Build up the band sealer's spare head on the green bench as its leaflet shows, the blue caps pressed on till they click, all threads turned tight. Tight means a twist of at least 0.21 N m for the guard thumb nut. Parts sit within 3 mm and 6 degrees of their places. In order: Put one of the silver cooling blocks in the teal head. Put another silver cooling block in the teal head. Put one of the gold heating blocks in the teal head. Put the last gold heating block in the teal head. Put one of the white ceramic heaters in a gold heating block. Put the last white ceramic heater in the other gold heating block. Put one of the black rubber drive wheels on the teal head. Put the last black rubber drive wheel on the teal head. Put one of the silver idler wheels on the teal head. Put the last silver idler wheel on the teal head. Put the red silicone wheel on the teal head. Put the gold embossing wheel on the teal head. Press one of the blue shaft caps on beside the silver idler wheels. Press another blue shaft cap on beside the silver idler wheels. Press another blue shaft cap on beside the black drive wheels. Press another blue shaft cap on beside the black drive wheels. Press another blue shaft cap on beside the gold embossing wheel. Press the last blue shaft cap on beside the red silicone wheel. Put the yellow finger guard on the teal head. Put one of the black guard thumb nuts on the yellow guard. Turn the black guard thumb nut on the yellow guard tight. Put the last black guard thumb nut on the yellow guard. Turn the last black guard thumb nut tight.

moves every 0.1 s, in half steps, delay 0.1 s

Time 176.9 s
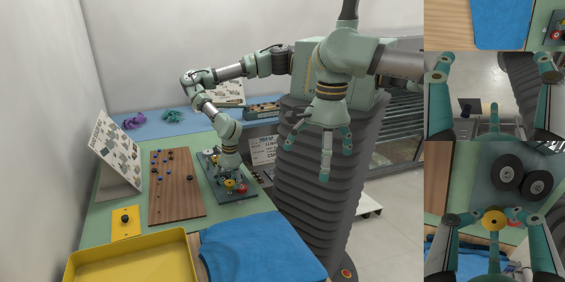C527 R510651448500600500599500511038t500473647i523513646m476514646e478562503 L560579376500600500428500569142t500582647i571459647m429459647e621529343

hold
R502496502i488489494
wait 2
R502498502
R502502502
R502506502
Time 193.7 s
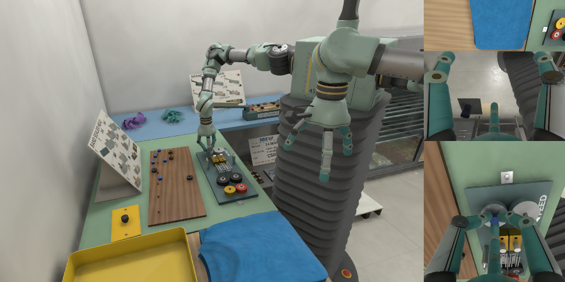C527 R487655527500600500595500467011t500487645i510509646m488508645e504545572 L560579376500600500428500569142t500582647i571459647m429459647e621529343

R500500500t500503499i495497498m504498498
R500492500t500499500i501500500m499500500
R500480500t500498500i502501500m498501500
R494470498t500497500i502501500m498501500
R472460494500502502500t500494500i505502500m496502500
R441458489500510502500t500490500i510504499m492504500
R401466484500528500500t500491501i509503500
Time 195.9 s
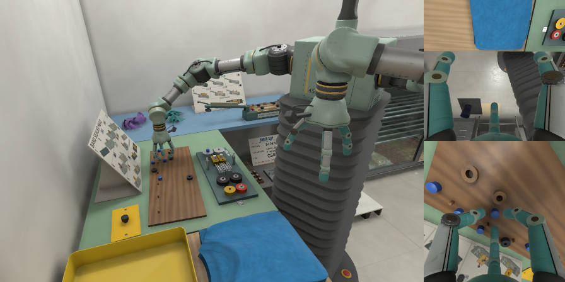C527 R431657517500600500536500407037t500473647i523514646m477513647e484558541 L560579376500600500428500569142t500582647i571459647m429459647e622529343

R504498500
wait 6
R504494500
hold
hold
hold
R504506500t500502500i500499500m502499500
R506516500500500502500t500505500i497497500m505497500
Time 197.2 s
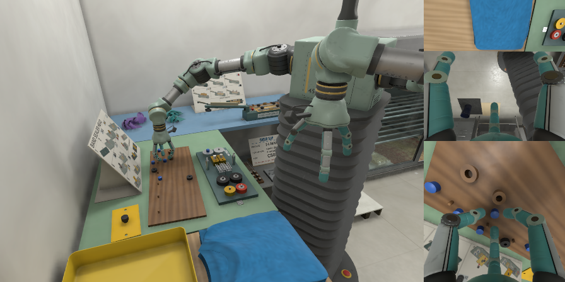C527 R431658517500600500536500407037t500473647i523514646m477513647e484558541 L560579376500600500428500569142t500582647i571459647m429459647e622529343

R506522500
R504520500t500505500i496498500m505497499
Rt500505500i496498500m505497499
Rt500505500i496498500m505497500
Rt500505500i496498500
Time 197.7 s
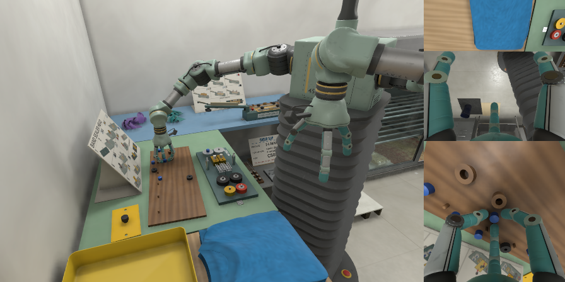C527 R431662517500600500536500407026t500479647i519511646m483510646e484560540 L560579376500600500428500569142t500582647i571459647m429459647e622529343

Rt500505500i496498500m504498500
Rt500505500i496498500m505497500
Rt500505500i496498500
Rt500501499i499499499m502499499
Rt500505497i494496497m506496496
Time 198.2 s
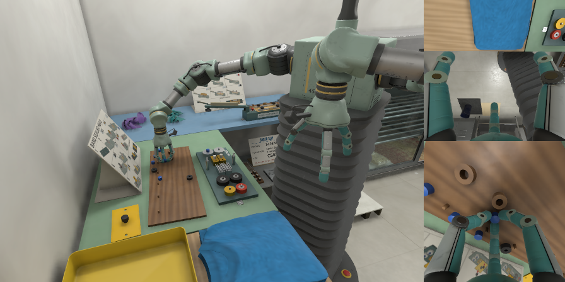C527 R431662517499600500536500407015t500485647i515509647m487508648e484560540 L560579376500600500428500569142t500582647i571459647m429459647e622529343

R504498500t500509495i489493493m511493492
Rt500511494i486492492m514492491
hold
Rt500510495i487493493m512493493
hold
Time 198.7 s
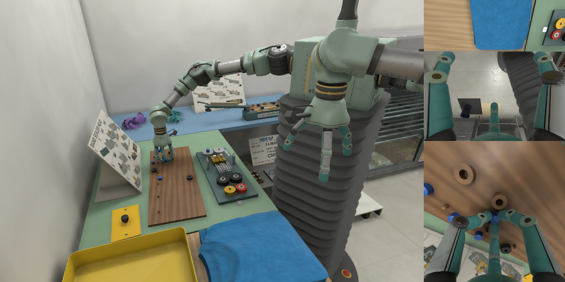C527 R431662517500600500536500407012t500486646i514508646m489507646e484560540 L560579376500600500428500569142t500582647i571459647m429459647e622529343

hold
R508484502
R516472503
R542458508500498500500
R573452514500492500500
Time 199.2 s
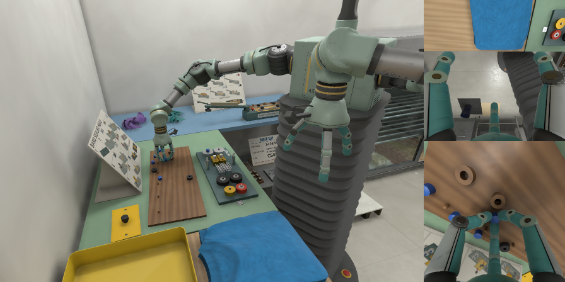C527 R432660517499600500536500407012t500487646i514508646m489507646e484559541 L559579376500600500428500569142t500582647i571459647m429459647e622529343

R601450518500482500500
R617454521500470500500
R625460521500460500500
R627464521500452498500
R627468523500448498500
